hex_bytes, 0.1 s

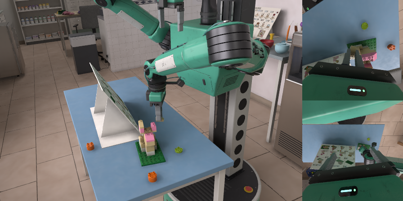R 68 177 1056, 0 100 0, 55 0 -83, 110. L 1 508 911, 1 100 1, -19 1 -98, 14. Base. Camera 645, -3 43 90, 100 6 0

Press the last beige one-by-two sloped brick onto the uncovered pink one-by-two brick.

8008008008008008000007F4843789806806974FFB800800800
